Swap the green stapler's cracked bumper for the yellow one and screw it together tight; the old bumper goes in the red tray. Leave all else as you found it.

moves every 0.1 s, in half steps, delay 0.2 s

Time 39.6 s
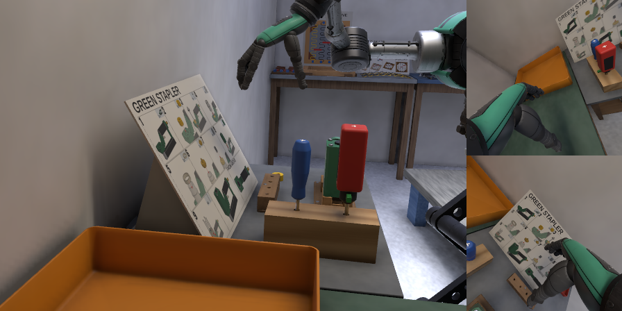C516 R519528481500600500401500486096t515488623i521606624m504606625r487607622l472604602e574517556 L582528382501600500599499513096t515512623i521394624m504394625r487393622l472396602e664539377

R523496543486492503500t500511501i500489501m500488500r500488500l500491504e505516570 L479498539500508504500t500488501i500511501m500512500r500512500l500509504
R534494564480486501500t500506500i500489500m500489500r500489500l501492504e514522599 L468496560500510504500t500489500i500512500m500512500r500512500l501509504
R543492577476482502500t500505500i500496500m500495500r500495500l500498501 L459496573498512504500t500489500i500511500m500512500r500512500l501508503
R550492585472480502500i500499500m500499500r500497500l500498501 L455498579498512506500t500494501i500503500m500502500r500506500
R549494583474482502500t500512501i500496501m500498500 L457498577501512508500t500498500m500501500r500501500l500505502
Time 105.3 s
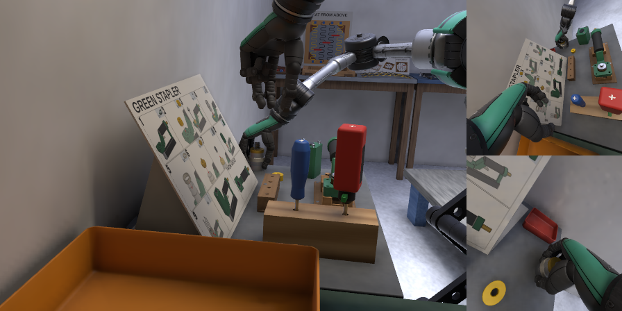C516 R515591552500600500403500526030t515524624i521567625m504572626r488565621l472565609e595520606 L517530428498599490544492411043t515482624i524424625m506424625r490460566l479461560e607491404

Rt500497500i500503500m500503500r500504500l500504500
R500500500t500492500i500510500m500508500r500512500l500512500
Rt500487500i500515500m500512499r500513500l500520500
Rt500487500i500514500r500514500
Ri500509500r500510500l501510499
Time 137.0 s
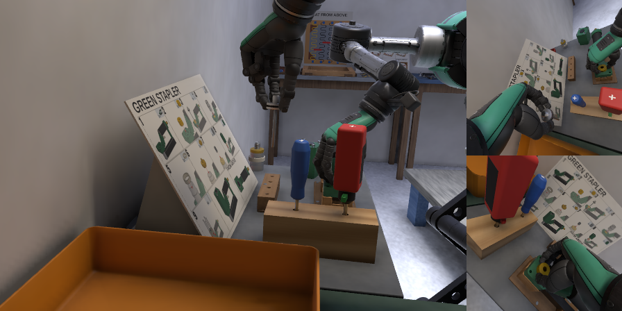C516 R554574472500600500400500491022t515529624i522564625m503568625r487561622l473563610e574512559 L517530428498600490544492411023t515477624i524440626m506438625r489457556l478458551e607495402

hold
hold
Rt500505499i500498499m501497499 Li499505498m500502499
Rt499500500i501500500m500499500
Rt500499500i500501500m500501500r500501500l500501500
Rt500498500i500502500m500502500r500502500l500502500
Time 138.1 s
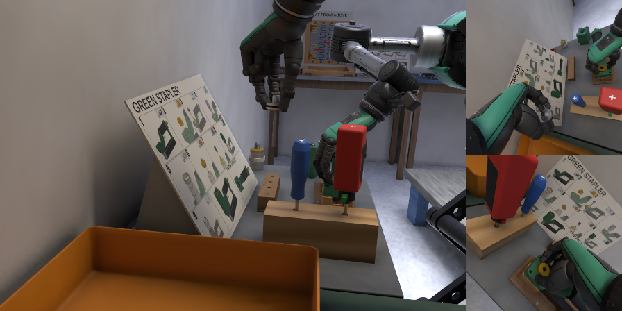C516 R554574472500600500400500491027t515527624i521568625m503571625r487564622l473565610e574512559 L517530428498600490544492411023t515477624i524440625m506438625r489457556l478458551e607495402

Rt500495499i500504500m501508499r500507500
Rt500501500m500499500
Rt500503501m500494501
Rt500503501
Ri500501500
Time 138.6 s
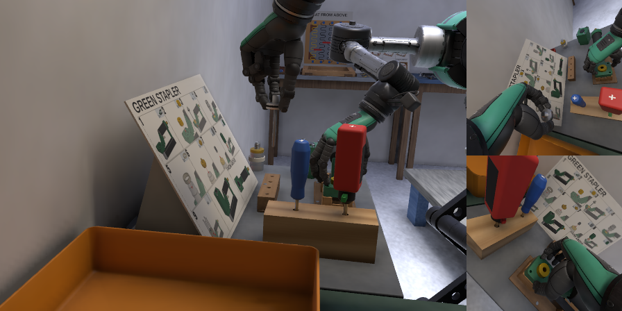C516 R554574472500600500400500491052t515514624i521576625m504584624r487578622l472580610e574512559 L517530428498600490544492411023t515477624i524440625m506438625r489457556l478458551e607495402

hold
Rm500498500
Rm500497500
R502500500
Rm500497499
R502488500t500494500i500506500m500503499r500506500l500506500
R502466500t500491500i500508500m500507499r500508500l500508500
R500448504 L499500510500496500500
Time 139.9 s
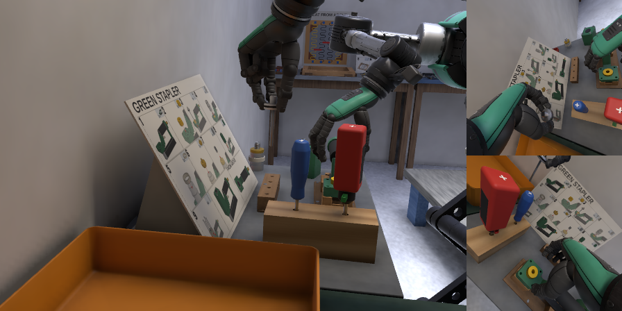C516 R553561475500600500400500492063t515508625i521586625m504586625r487586622l472588609e575505563 L516531434499600491551493414023t515477624i524440625m506438625r489457556l478458551e607494403

R484458587502510498500 L518516569504468504500i498507498m500505499
R474470590502512498500 L532516560504468504500t501489498
R466484592502512500500 L542516553504466502500
R460494593500512500500 L544516553504466500500
R456498593500512500500e538502568 L544516553506466502500
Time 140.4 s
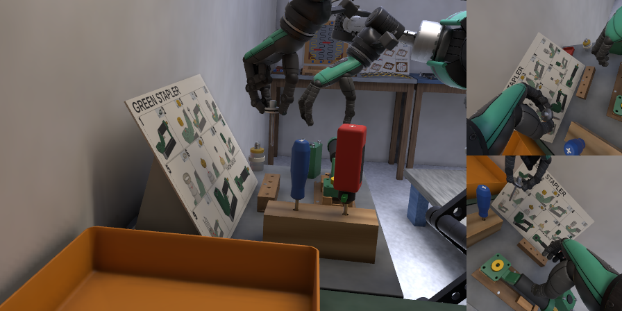C516 R549548497500600500400500502063t515507625i521586625m504586625r487586622l472589609e581501583 L519536454500600493574496433023t515476624i524440626m506438625r489457556l478458551e610489401

R454500593502512500500 L546518553504466502500
R456500593502514500500 L549518549504468500500e511468511
R456502593500514500500 L553520543504470500500e506488502
R454510587500512500500 L562524532504470500500e507506488
R451524577500510500500 L573528517504472500500e515506481
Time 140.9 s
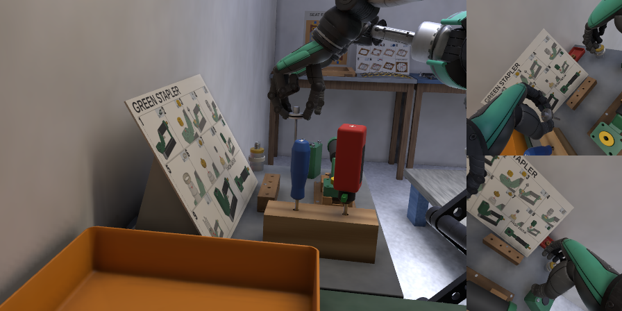C516 R537547523500600500401500514063t515507625i521586625m504586625r487586622l472589609e591503601 L531541468500600497591498459023t515476624i524440626m506438625r489457556l478458551e615480402

R448540567500508500500 L577528507502478500500e521498481
R446554560502508500500 L572524503502482500500
R447562554502506502500 L554524502502486500500
R449566549500506502500 L530526500
R460562537 L512520501500498498500
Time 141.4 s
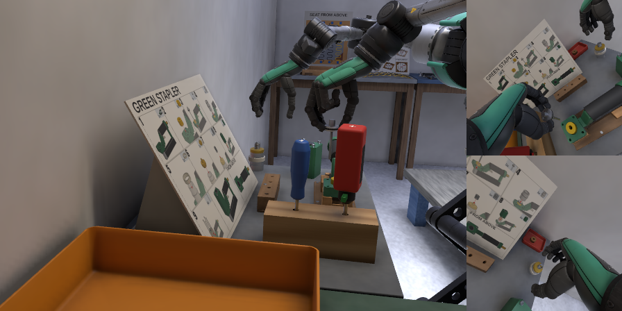C516 R523556544501600500403501523063t515507625i521586625m504586625r487586622l472589609e597508609 L550548473499600500598501481023t515476624i524440626m506438625r489457556l478458551e619480398

R479552517
R494536504500502502500
R502516500
R502502498
hold
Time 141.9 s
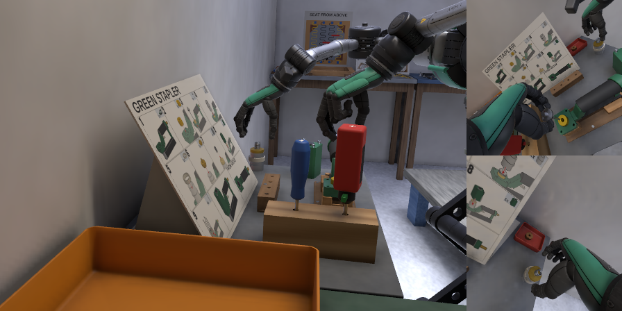C516 R515571552500600500403500526063t515507625i521586625m504586625r487586622l472589609e597513609 L554553474500600500599500484023t515476624i524440626m506438625r489457556l478458551e619480398

hold
hold
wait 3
L498506500
L498514500
L498516500t500489498i499506499m500505498
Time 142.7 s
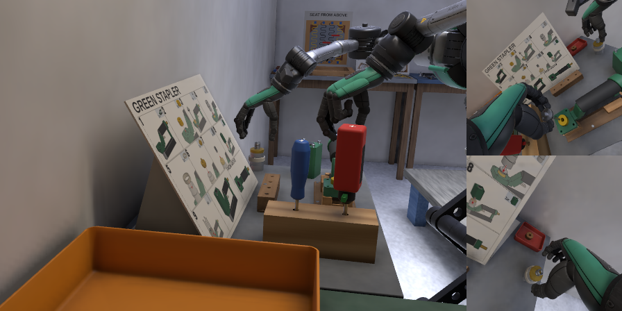C516 R515571552500600500403500526063t515507625i521586625m504586625r487586622l472589609e597513609 L554553474500600500599500484023t515476624i524440626m506438625r489457556l478458551e619480398

L500516500
L500514500
L500514500t500491498i499505498
L500512500t500492498i499504498m500504498
L500514500
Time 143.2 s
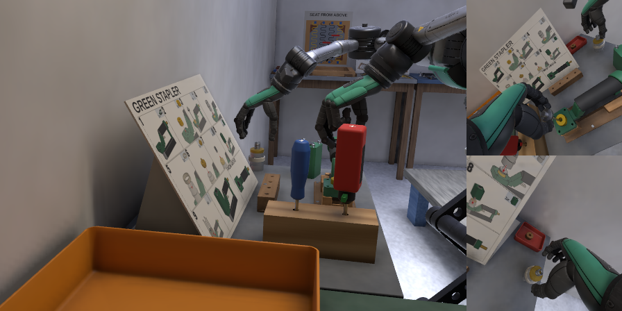C516 R515571552500600500403500526063t515507625i521586625m504586625r487586622l472589609e597513609 L554557474500600500599500484023t515476624i524440626m506438625r489457556l478458551e618481398

L500514500
L500514500
L500512500
L502512502
L502512500
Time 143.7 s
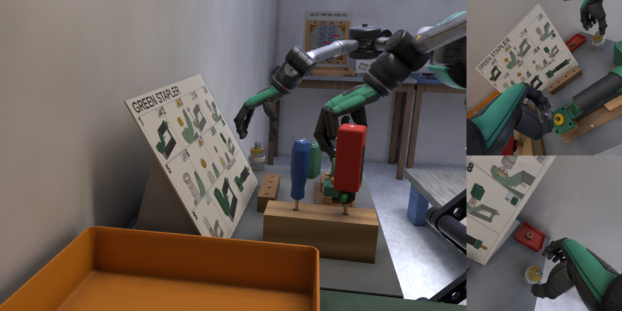C516 R515571552500600500403500526063t515507625i521586625m504586625r487586622l472589609e597513609 L554561474500600500599500484023t514477624i524440626m507438625r489457556l478458551e616483399

L500512500
L500508500
hold
Lt502492499
hold
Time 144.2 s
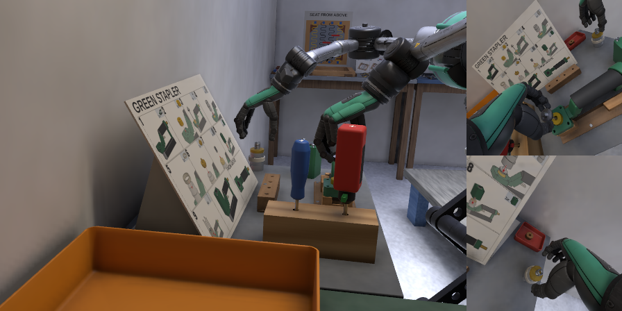C516 R515571552500600500403500526063t515507625i521586625m504586625r487586622l472589609e597513609 L554564474500600500599500484023t514477624i524440626m507438625r489457556l478458551e615484399

L500500500
L500512500
L502524500
L502530500498500502500
L502528502
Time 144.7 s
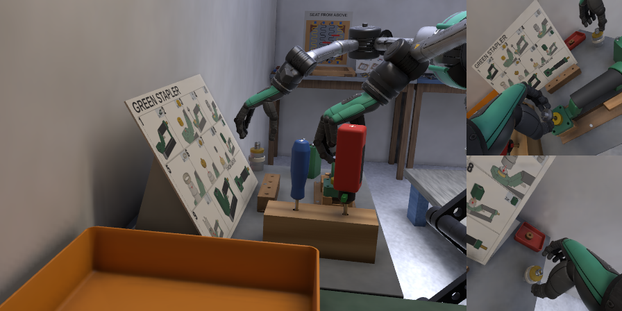C516 R515571552500600500403500526063t515507625i521586625m504586625r487586622l472589609e597513609 L554565474500600500599500484024t515477624i524440626m507438625r489457556l478458551e615484399

L500522502
L500516500
L502514500
L500510500
L500506500
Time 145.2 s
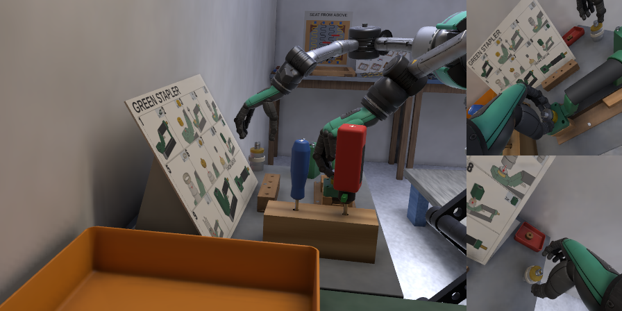C516 R515571552500600500403500526063t515507625i521586625m504586625r487586622l472589609e597513609 L554572474499600499599501484024t515477624i524440626m507438625r489457556l478458551e612487400

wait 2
Lt500496499i500502499m500502499
Lt500501500i500501500m500501500
Li500499500m500499500
Lt500502500i500498500m500498500
Lt500502500i500497500m500497500
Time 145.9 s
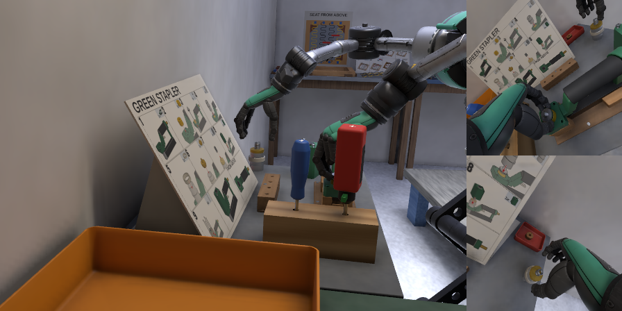C516 R515571552500600500403500526063t515507625i521586625m504586625r487586622l472589609e597513609 L554573474499600499599501484024t515478624i524439625m507438625r489457556l478458551e611487400

Lt500503500i500497500m500497500
Lt500507500i500488500m500490500r500501502l501502502
Lt500505500i500487500m500490500r500502506l500501503
Lt500502500r500501505l501502506
Lt500498500m500496500l500500504
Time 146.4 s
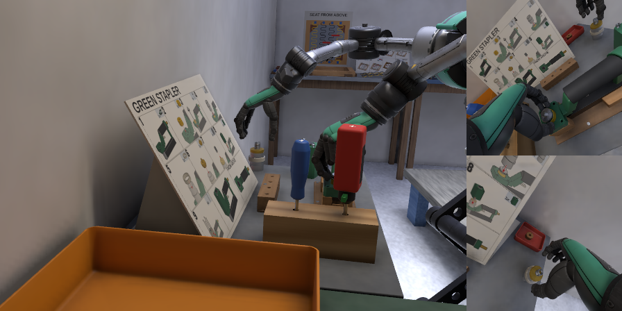C516 R515571552500600500403500526063t515507625i521586625m504586625r487586622l472589609e597513609 L554574474499600499599501484033t515482624i524434626m507433625r489458556l478458551e611488400

Lr500500502l500500502
Lr500500502l500500502
L500488500
L500472500r500500502e510492493
L500458500r500500502l501500501e514488493
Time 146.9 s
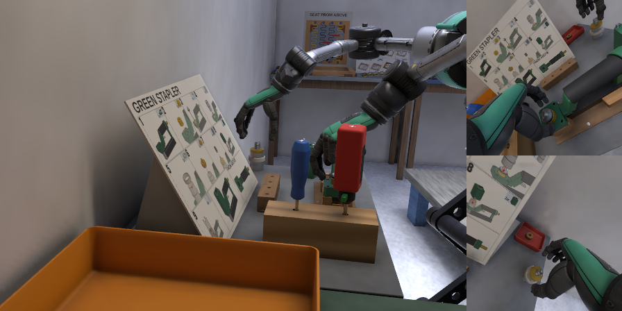C516 R515571552500600500403500526063t515507625i521586625m504586625r487586622l472589609e597513609 L554574474499600499599501484044t515483624i524424626m507424625r490459562l478460557e611488400

L498452498
L490450497500506500500
L479450491498512500500r500501501l500501501
L465446486498518498500
L451440479498524498500
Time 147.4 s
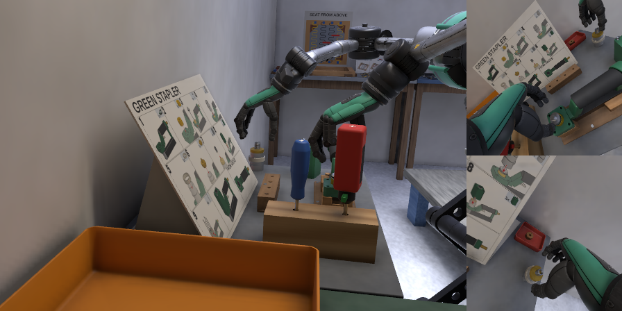C516 R515571552500600500403500526063t515507625i521586625m504586625r487586622l472589609e597513609 L553564474499600499599501484044t515482624i524424626m507424625r490459565l479460559e615484399

L442440472496530498500
L444448466496532498500e503514488
L447458459498532500500e499526484
L453470451498534500500
L456476447496534498500
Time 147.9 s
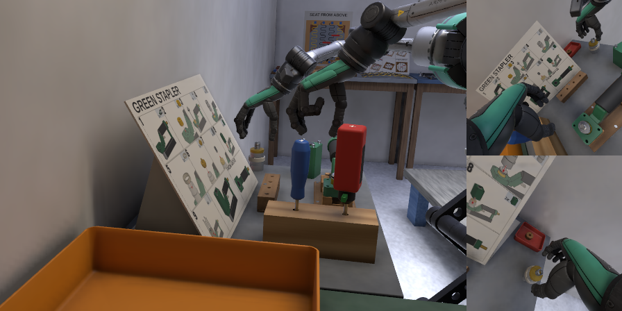C516 R515571552500600500403500526063t515507625i521586625m504586625r487586622l472589609e597513609 L540548467500600496592498460044t515482624i524424626m507424625r490460566l478461560e618483397

L458480447496534498500
L456478447496534500500
L456478447496534500500
L460478444496534498500
L464476440496532498500
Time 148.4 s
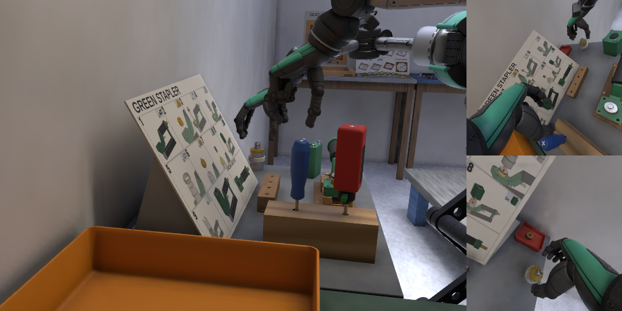C516 R515571552500600500403500526063t515507625i521586625m504586625r487586622l472589609e597513609 L527541453500600494575496434044t515482624i524424626m507424625r490460566l478461560e616490395

L470472436496530500500e475502524
L478466431496528500500
L486468435496524500500
L493476448498518500500
L496484468498510500500
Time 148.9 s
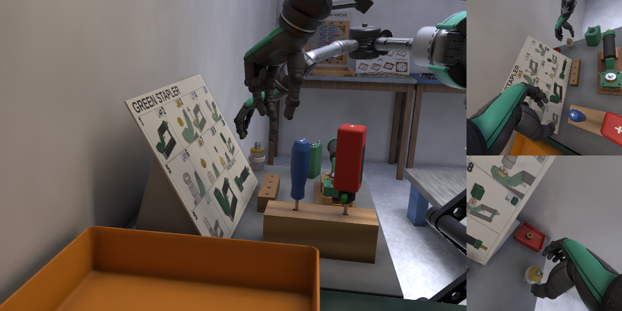C516 R515571552500600500403500526063t515507625i521586625m504586625r487586622l472589609e597513609 L518533436499600491552493415044t515482624i524424626m507424625r490460566l478461560e609493400

L499492486
hold
hold
hold
hold
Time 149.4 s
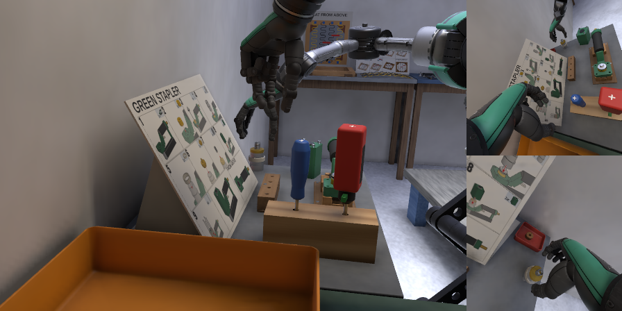C516 R515571552500600500403500526063t515507625i521586625m504586625r487586622l472589609e597513609 L517530428498599490544492411044t515482624i524424626m507424625r490460566l478461560e607493403

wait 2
R504518502
R506536504
R504546504
R502548502
R502550500
R502548500
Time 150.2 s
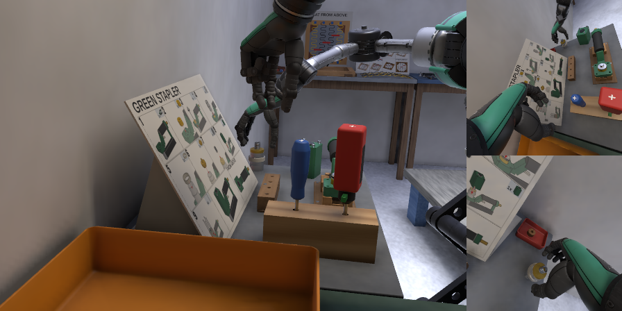C516 R516578553500600500403500526063t515507625i521586625m504586625r487586622l472589609e597515609 L517530428498599490544492411044t515482624i524424626m507424625r490460566l478461560e607493403

R500542500
R500536500
R502522500
R502508500
hold
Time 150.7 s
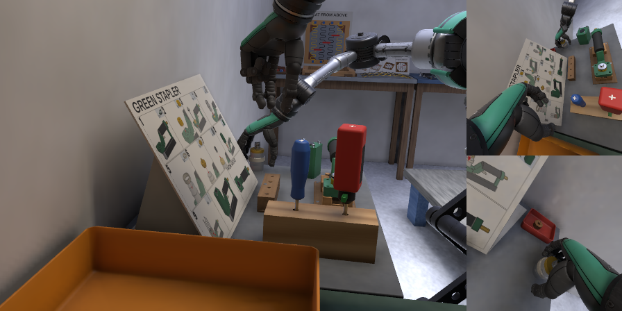C516 R516590553500600500403500526063t515507625i521586625m504586625r487586622l472589609e596519607 L517530428498599490544492411044t515482624i524424626m507424625r490460566l478461560e607493403

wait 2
Rt500502500i500496500m500497500r500498500l500497500
Rt500508500i500491500m500492500r500492500l500492500
Rt500511500i500487500m500488500r500488500l500489500
Rt500511500i500488500m500488500r500488500l500489500
Rt500510500i500489500m500488500r500489500l500489500
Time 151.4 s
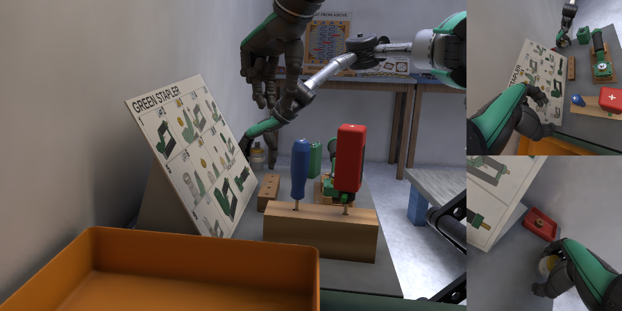C516 R516591553500600500403500526054t515511625i521580625m504581625r487581622l472583610e596520607 L517530428498599490544492411044t515482624i524424626m507424625r490460566l478461560e607493403

Rt500509500i500496500m500501500r500494499l500496500
Rt500503500i500497500m500503500r500496500l500496500
Rt500506498i500497499m500497499r500495500l500495500
Rt502519494i499488497m500491498
Rt502522493i499487496m500490498
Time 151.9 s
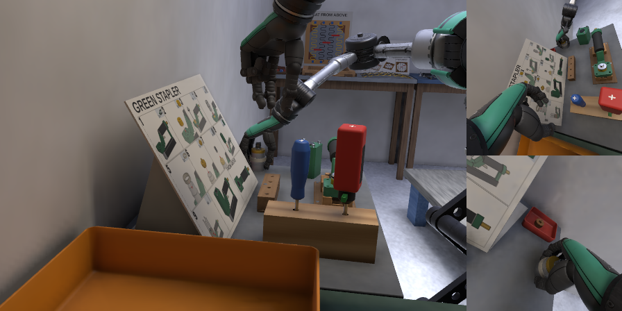C516 R516591553500600500403500526035t515522625i521570625m504574625r487569622l472572609e596520607 L517530428498599490544492411044t515482624i524424626m507424625r490460566l478461560e607493403

Rt502517496i499489498m500494499
Rt501518495i500488497m501493498
Rt501521494i500486496m501492498
Rt501520495i500487497
Ri499487497m500491498r500498500l500497500
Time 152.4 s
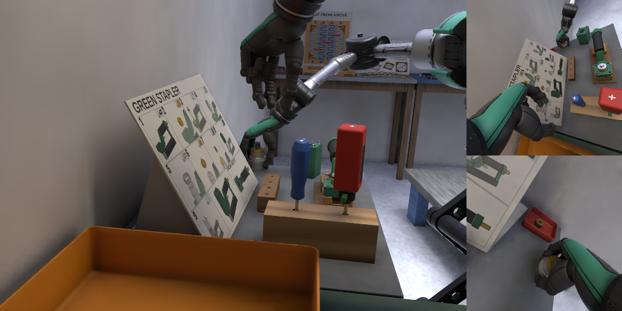C516 R516591553500600500403500526030t516525624i521568625m504571625r487565622l472567610e596520607 L517530428498599490544492411044t515482624i524424626m507424625r490460566l478461560e607493403

R500496500t501518495i499488497
R500478500t501516496i499489497m500492498
R500456498t500514497i499490497
R501438488500498500500t500513497i499491498m501493498e500474502
R504428474500496500500t500512497i499492498
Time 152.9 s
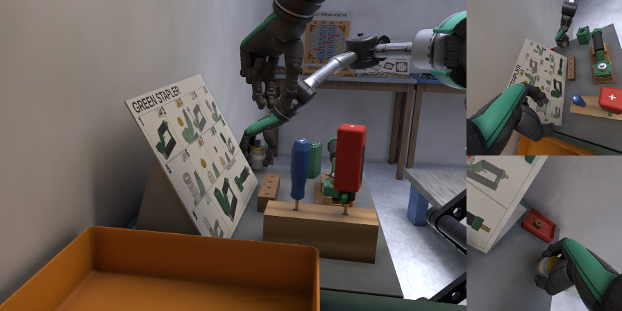C516 R516588553500600500403500526030t515524624i522567625m503570626r487563622l472564609e596519608 L517530428498599490544492411044t515482624i524424626m507424625r490460566l478461560e607493403

R503422458500494500500t501514497i499492498
R503418448500494498500i499491498
R504416444500494498500t501515497 L500500500
R506418441500492500500t500514497
R512428437500492500500i499492498
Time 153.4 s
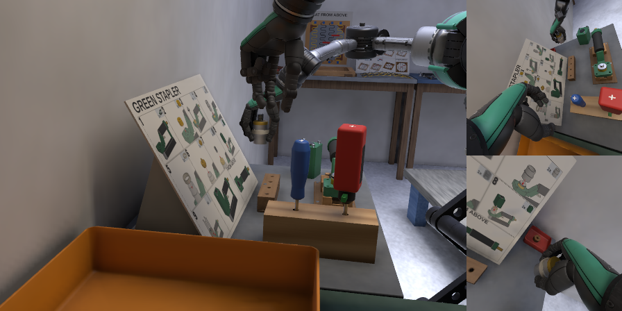C516 R517570544500600500403500523030t515524624i521567625m504570626r487563622l472564609e594512606 L517530428498599490544492411044t515482624i524424626m507424625r490460566l478461560e607493403

R518442433500492500500t500512497
R525462424500490500500i499493498m500494498
R535480418500490500500t500511498e473482458
R540492413500488500500e473484454
R542496409500488500500t501512497i500493498
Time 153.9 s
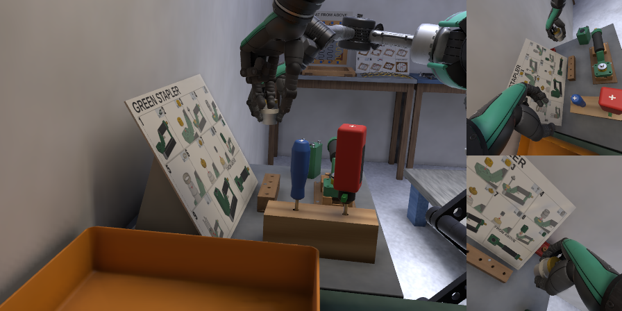C516 R522553524500600500401500514030t515523624i521567625m504570626r487563622l472564609e588507597 L517530428498599490544492411044t515482624i524424626m507424625r490460566l478461560e607493403

R544498409500488500500t501513497
R544498409500488500500
R544500411500488500500t500514497
R546502413498488500500i499492498m501494498
R553506418498490500500t500515497
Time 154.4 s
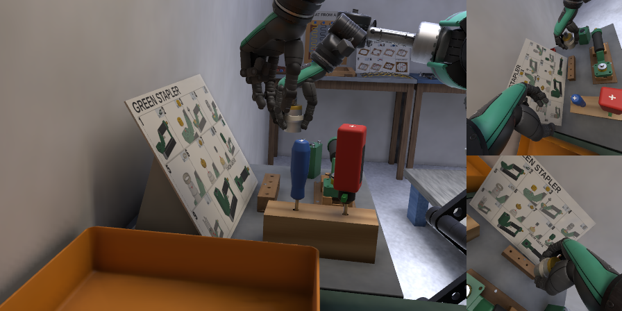C516 R533552499500600500400500503030t515523624i521567625m503570625r487563622l472564609e580504583 L517530428498599490544492411044t515482624i524424626m507424625r490460566l478461560e607493403

R559512424500490500500
R562518432500492500500
R560520440500492500500
R547520457t501513497
R530522472
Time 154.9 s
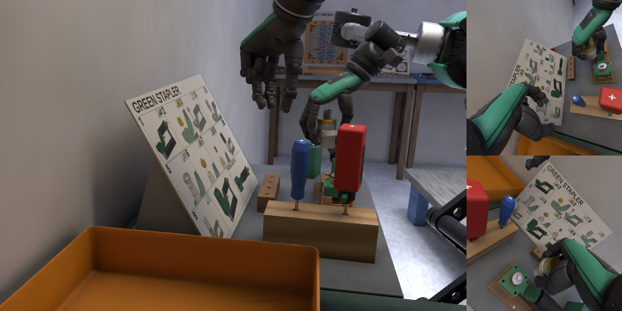C516 R549556478500600500400500494030t515523624i521567625m504570625r487563622l472564609e576504567 L517530428498599490544492411044t515482624i524424626m507424625r490460566l478461560e607493403

R513526487498498500500t500512497i500493498
R504526498
R502516502
Rt501514497
Rt501515497i499492498
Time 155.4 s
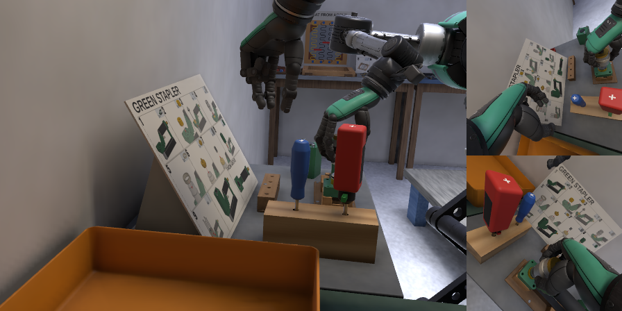C516 R554562472500600499400500491030t515523624i521566625m504570625r487563622l472564609e575506560 L517530428498599490544492411044t515482624i524424626m507424625r490460566l478461560e607493403

R500498500t501516496m500493498
hold
hold
hold
R498502500504500500500t501514497
R498504498506500500500
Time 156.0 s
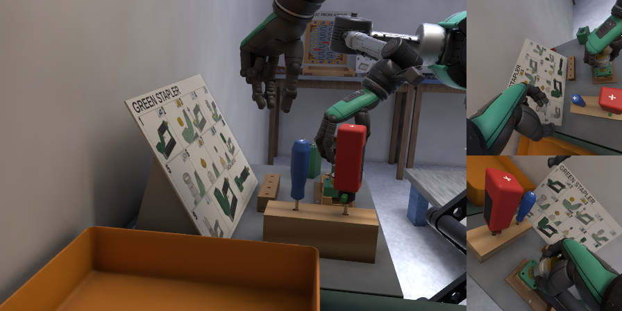C516 R554563472500600499400500491030t515523624i521567625m503570626r487563622l472564609e574507560 L517530428498599490544492411044t515482624i524424626m507424625r490460566l478461560e607493403

R496506498
R496508498504500502500
R498510500
R500512500
R500514500
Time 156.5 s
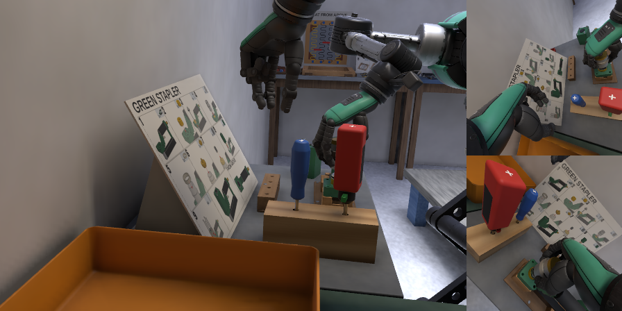C516 R553565472500600503400500491030t515523624i521567625m503570626r487563622l472564609e574507558 L517530428498599490544492411044t515482624i524424626m507424625r490460566l478461560e607493403

R502514500
R500512500
R500508500
R502504500
Rt500513497i500492498
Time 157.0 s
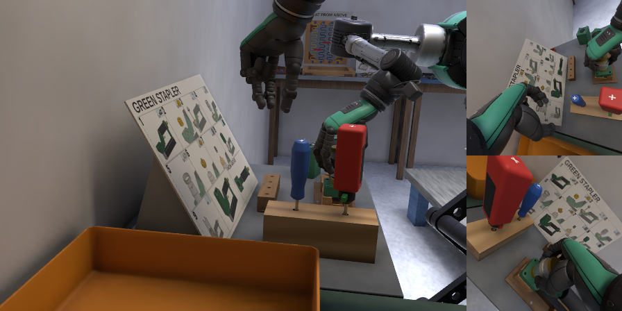C516 R553569472499600503400500491030t515523624i521567625m503570625r487563622l472564609e574509558 L517530428498599490544492411044t515482624i524424626m507424625r490460566l478461560e607493403

hold
hold
hold
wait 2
R500502500
R500506500
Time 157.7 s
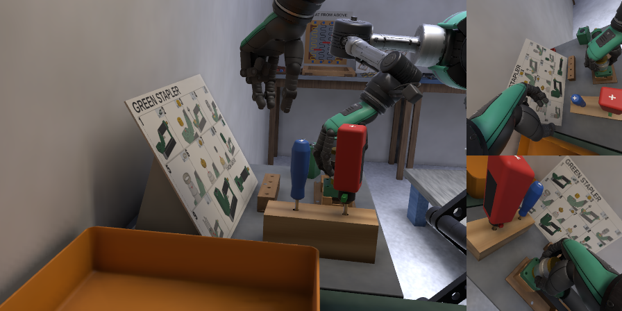C516 R553569472499600503400500491030t515523624i521567625m503570626r487563622l472564609e574509557 L517530428498599490544492411044t515482624i524424626m507424625r490460566l478461560e607493403

R500508502
R500506502
R500502500
hold
hold
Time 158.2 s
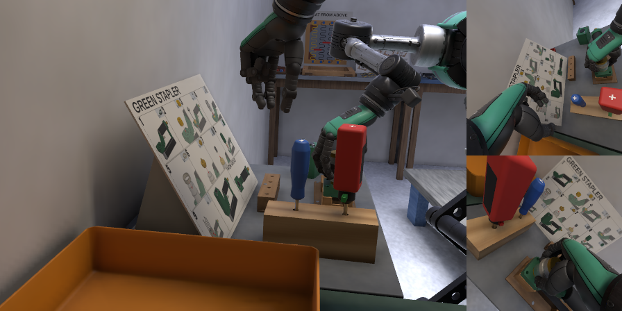C516 R553571472499600504400500491030t515523624i521567625m503570626r487563622l472564609e574510558 L517530428498599490544492411044t515482624i524424626m507424625r490460566l478461560e607493403

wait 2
R500502500
R500508500
R502510500
R502508500
hold
